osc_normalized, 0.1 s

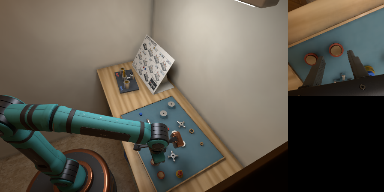R 453 -381 63, 0 0 -100, 43 90 0, 48. Camera 214 -563 825, 46 51 -73, 74 -67 0

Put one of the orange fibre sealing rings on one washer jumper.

[0.000, 0.000, -0.028, 0.000, 0.000, 0.000, 0.14]
